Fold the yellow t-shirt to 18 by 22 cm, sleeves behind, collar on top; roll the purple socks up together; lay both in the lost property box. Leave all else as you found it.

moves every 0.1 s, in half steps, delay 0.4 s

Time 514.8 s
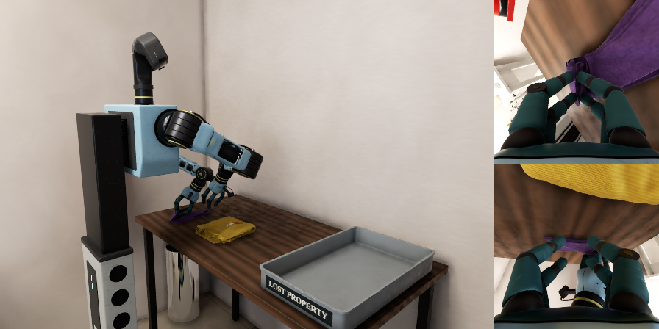C511 R457619628459587529442500418029t518477631i519523631m481523631r481477631e500556540 L419631634443582500582557500001t519507631i519490632m481494632r481512631e383556653

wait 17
L504498498500500491500
L508496498501500482500t500492496i500515493m500512493r500487495
L510496499500500475500t500503498i500502496m500498497r500498498
L510496499500500472500t500512500i500491499m500487499r500507500
L510496499498498471500t500514500i500489499m500485499r500509500
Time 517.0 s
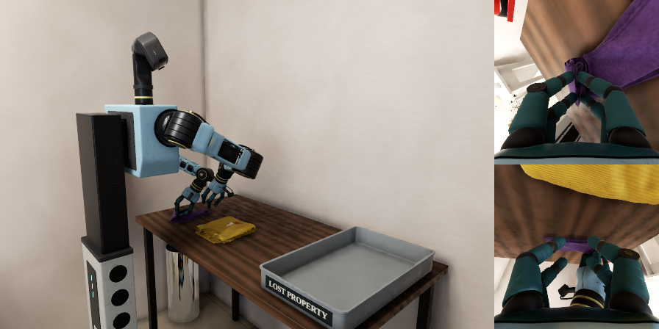C511 R457619628459587529442500418029t518477631i519523631m481523631r481477631e500556540 L420632634443582501582557500001t519507631i519490632m481494632r481512631e384556653

L511498497498498471500t500513501i500488500m500485500r500510501
L511498497498500471500t500505500i500494500m500493500r500505500
L508498498501500470500r500502500
L508498498501500470500
L508498498500500472500i500501500r500499500
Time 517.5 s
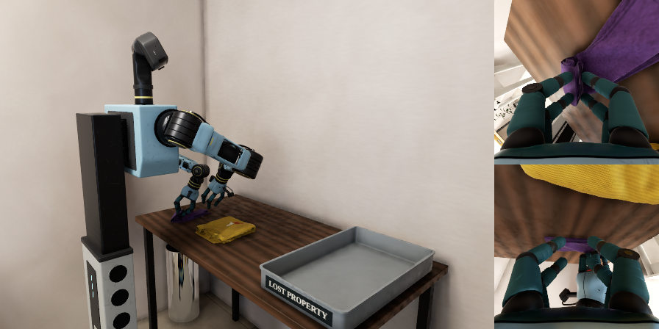C511 R457619628459587529442500418029t518477631i519523631m481523631r481477631e500556540 L422631634458591501591542500015t519516631i519485631m481486631r481516631e377553655

L504498498499500481500t500496499i500506499m500506499r500494499
Lt500493498i500511497m500510497r500489497
L501500498500500496500
L501500498i500505499m500505499r500495499
Lt500499500m500501500
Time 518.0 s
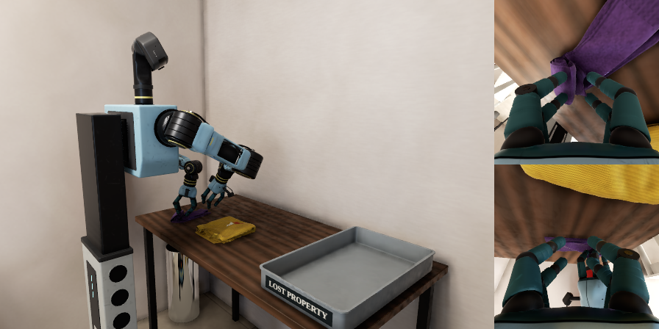C511 R457619628459587529442500418029t518477631i519523631m481523631r481477631e500556540 L425631634478598500598522500027t519522631i519479631m481478631r481521631e369550656

Lt500501501i500498501m500498501r500502501
Li500497501m500498501r500503501
L498494499499496497500i500497501m500497501r500503501
L499490502501494494500m500498501
L498484503502490488500t500501501i500498501m500498501r500502501
L497480505503488483500m500498501
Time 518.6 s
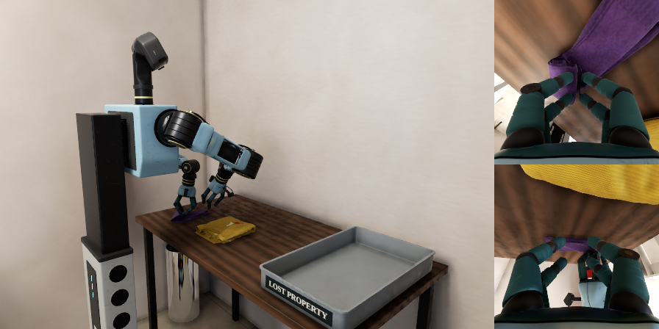C511 R457619628459587529442500418029t518477631i519523631m481523631r481477631e500556540 L425631634483599500599517500011t519515629i519488629m481487629r481512629e367549656

L496476507502484480500
L496476507499484481500
L497480505500488484500t500504500i500494501m500495501r500506501
L497486501500492488500
L498492499
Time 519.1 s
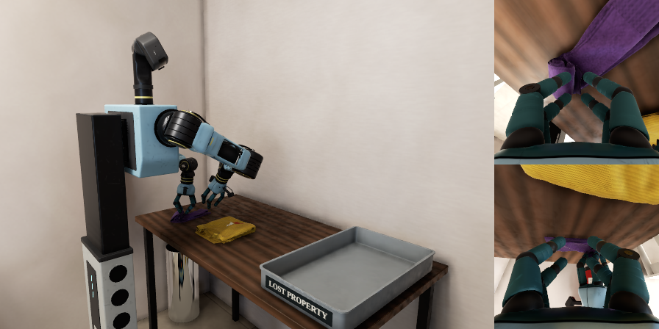C511 R457619628459587529442500418029t518477631i519523631m481523631r481477631e500556540 L425629635489599500599511505016t519517631i519485630m481484630r481515630e363547656

hold
Li500499500
hold
hold
L496500500500504496500t500507500i500493500m500493500r500507500
